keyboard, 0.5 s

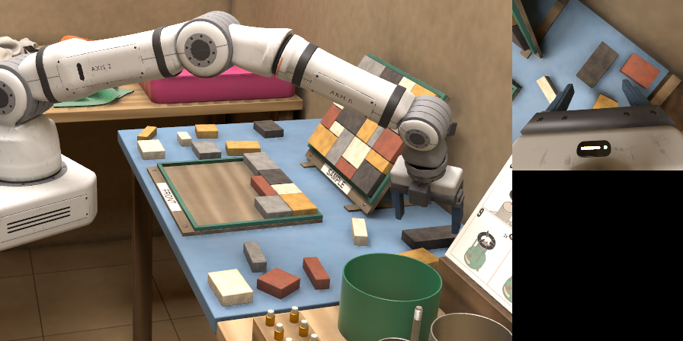R 330 591 1298, 21 90 37, 87 0 -48, 91. Camera 661, 2 37 93, 100 -5 0

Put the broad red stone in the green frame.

> d43 f4 s16 i2 e21 l2
